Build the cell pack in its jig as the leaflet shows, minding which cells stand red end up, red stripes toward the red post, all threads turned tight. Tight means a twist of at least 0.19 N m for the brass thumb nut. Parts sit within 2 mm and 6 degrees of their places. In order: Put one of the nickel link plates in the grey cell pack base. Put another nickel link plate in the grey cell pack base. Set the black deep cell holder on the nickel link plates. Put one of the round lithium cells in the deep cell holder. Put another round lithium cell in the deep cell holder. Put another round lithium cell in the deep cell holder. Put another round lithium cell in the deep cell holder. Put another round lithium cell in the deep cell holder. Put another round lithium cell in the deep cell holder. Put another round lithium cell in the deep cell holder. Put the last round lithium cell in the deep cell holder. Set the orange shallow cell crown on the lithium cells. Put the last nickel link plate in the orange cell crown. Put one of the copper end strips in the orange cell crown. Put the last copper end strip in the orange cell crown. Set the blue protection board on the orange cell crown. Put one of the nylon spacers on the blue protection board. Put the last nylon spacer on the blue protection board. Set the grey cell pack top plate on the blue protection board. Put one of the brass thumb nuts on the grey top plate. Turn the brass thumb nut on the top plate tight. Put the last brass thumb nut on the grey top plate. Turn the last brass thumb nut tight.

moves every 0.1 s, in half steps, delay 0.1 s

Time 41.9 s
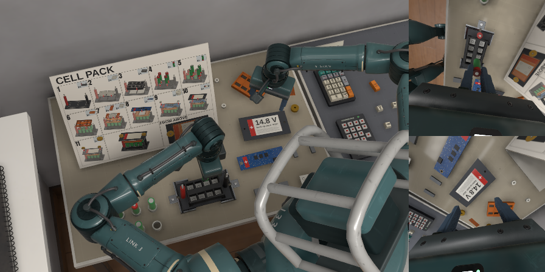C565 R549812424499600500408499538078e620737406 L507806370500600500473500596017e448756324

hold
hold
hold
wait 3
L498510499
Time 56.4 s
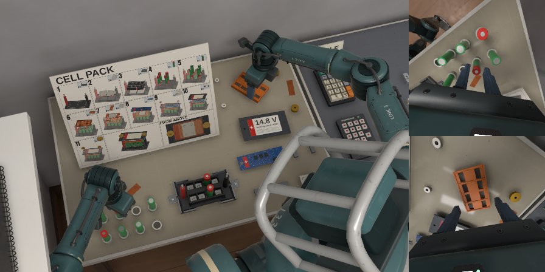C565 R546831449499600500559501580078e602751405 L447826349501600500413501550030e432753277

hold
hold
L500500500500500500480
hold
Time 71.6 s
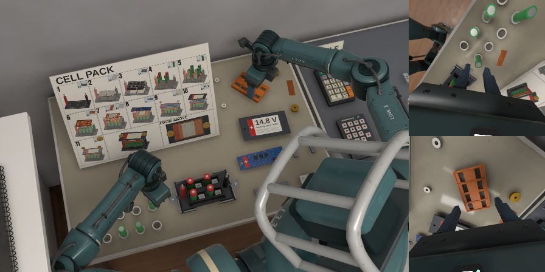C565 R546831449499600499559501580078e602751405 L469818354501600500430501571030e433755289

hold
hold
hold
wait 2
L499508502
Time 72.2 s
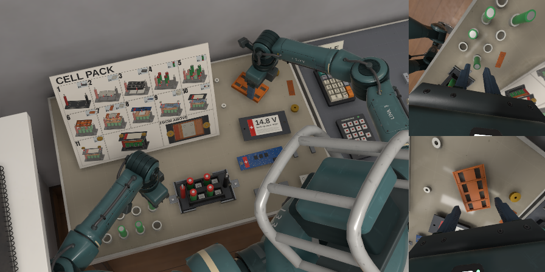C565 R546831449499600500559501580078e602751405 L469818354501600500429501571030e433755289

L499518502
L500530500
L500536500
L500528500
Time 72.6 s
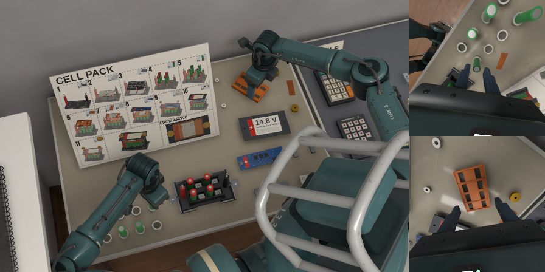C565 R546831449499600500559501580078e602751405 L469824355501600500429501571030e434757289

L500518500
hold
hold
L500500500500500500480
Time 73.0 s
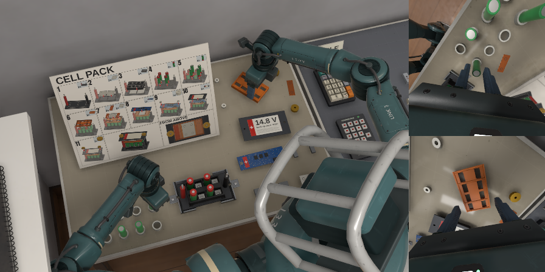C565 R546831449499600500559501580078e602751405 L469826355501600500429501571030e434758289

hold
hold
hold
hold
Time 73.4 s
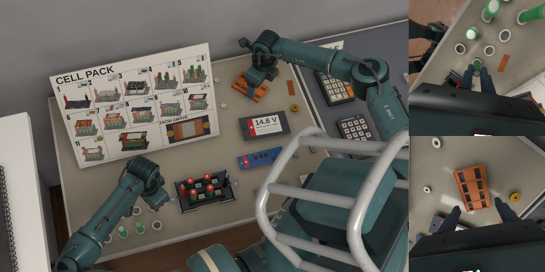C565 R546831449499600500559501580078e602751405 L469826355501600500429501571017e434758289

hold
L500486500
L502468501
L505442504500504500500
L511422509500508500500
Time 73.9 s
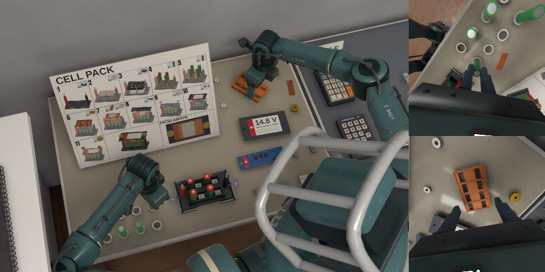C565 R546831449499600499559501580078e602751405 L469819355501600500430501572017e433756289

L525418523500516500500
L541430536500522500500e507478555
L539458534499520502500
L531482525500514500500
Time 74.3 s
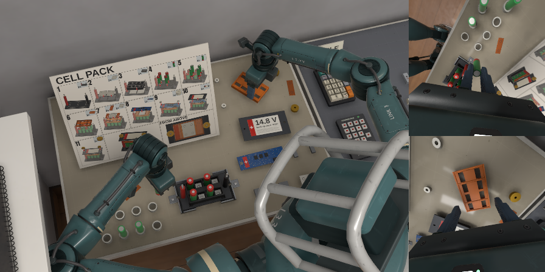C565 R546831449499600499559501580078e602751405 L476805361500600500440500580017e434752298

L526494521500510500500
L526498521500508500500
L546498529500514500500
L568494537500522500500
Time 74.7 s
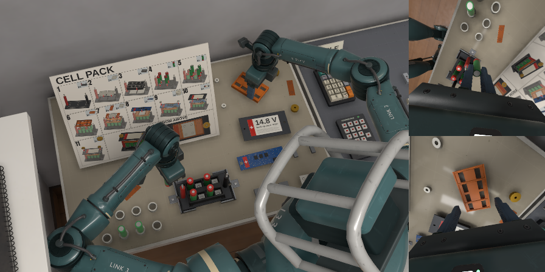C565 R546831449499600500559501580078e602751405 L484804366501600500447501585017e437753307

L591492538500526500500
L603492529501528498500
L604496518501528498500
L591500509500526500500e546500561
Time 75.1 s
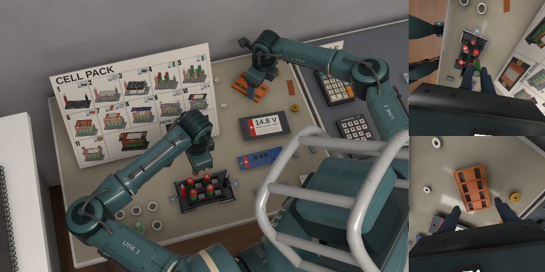C565 R546831449499600500559501580078e602751405 L504803372501600500466500594017e447755323

L557512505500518500500
L526520503501508498500
L507516501
hold
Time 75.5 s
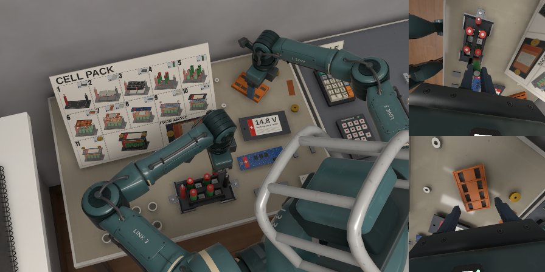C565 R546831449499600500559501580078e602751405 L512806373501600500474500597017e452756328

L500500500
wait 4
L501510498
L501522498500500503500
L501540498
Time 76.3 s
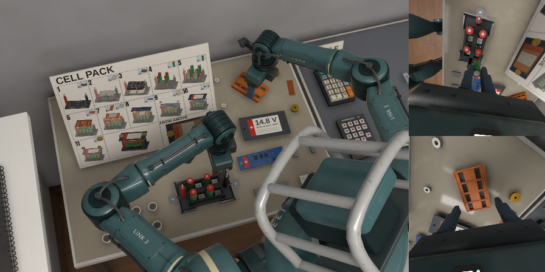C565 R546831449499600500559501580078e602751405 L513807373501600500474500596017e452757328

L502554501
L500554500
L500548500
L500538500
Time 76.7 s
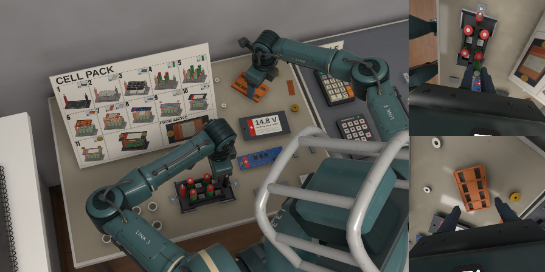C565 R546831449499600499559501580078e602751405 L513818373500600500474500596017e453762327

L501530498
L500524500
L500518500
L500510500
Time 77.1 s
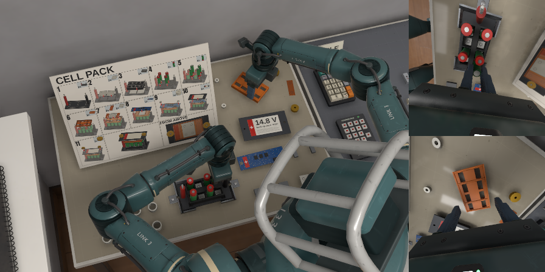C565 R546831449499600500559501580078e602751405 L513824373500600500474500596017e454765326

hold
hold
L500504500500502500510
L500504500500502500505
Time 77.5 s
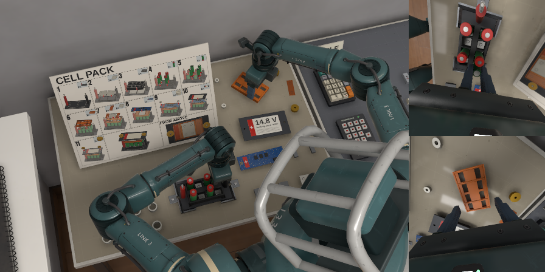C565 R546831449499600500559501580078e602751405 L513825373500600500474500597022e454765326

hold
hold
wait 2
L500486500
L498468499500498500500
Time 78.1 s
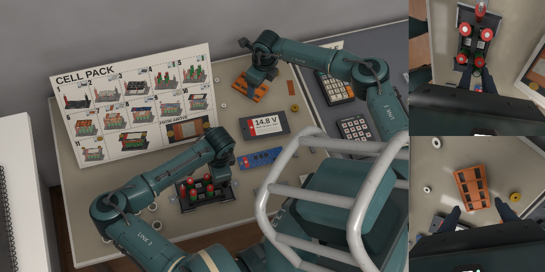C565 R546831449499600499559501580078e602751405 L513825373500600500475500597022e454764326

L494442498500496500500
L485422490500494500508
L459430472500486500500
L433454453500478500500e441472436
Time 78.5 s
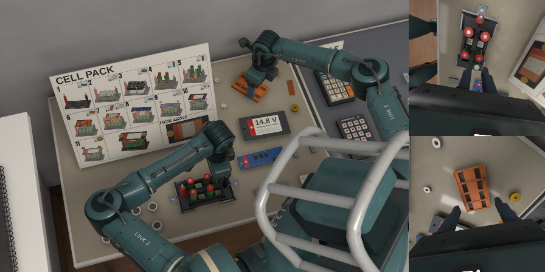C565 R546831449499600499559501580078e602751405 L510812371500600501471499596028e449758324

L413484442498474499500e436478414
L411510438498474499500
L410526437498474499500
L410526437500474500500
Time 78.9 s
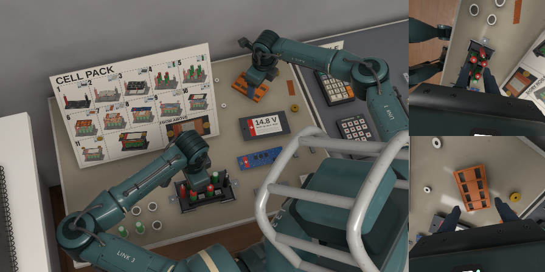C565 R546831449499600499559501580078e602751405 L492810359500600500453500588030e437755303

L408526436500474500500
L410526437500476500500
L413524442499476502500
L425520449497478500500
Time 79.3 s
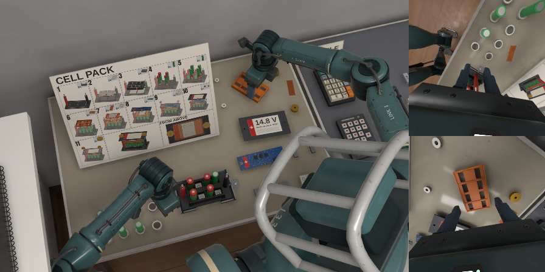C565 R546831449499600499559501580078e602751405 L472815345501600501437500578030e431752279

L446516461498484499500
L468510476500492500500
L483504489
L494500498500498500500
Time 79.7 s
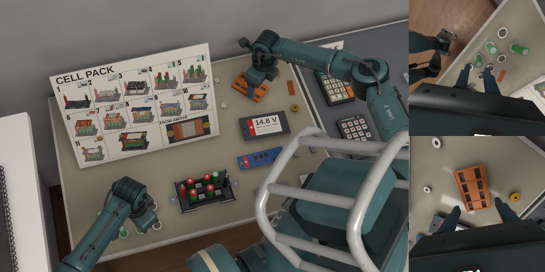C565 R546831449499600500559501580078e602751405 L462818338501600500430500571030e431750270

hold
hold
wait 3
L499510502
L497520503
